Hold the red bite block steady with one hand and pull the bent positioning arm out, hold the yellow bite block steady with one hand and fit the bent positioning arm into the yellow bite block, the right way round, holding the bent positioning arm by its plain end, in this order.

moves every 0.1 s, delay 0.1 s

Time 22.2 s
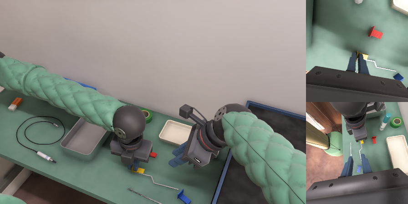C543 R514667379445582519532499595024e545568254 L486702397501600508596501472019e373645450

L499499500
hold
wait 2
L499491499e506494499
L499482499
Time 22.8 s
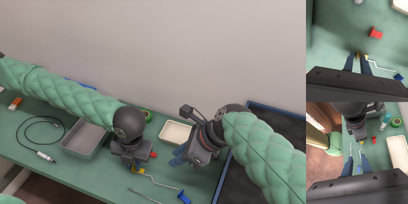C543 R514667379445582519532499595024e545568254 L486702397501600508596501472020e373645450

L499468499
L499458499
L499461499
L498471499e506486502
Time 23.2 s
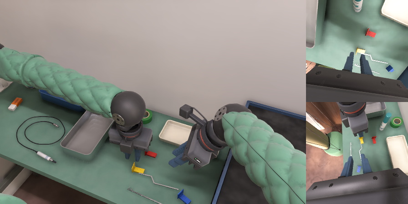C543 R514667379445582519532499595024e545568254 L486687397502600508596501472020e374639452

L498483500
L499493500
hold
hold
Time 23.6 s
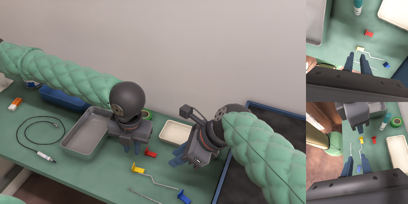C543 R514667379445582519532499595024e545568254 L486682397501600508596501472020e374635453

hold
hold
hold
hold
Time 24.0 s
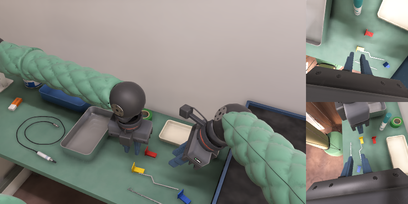C543 R514667379445582519532499595024e545568254 L486682397501600508596501472020e375635453

hold
hold
hold
hold
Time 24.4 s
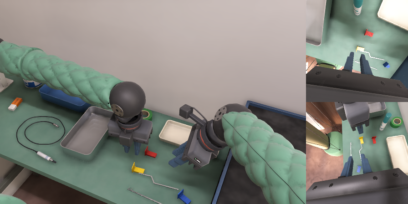C543 R514667379445582519532499595024e545568254 L486682397501600508596501472020e375635453

done
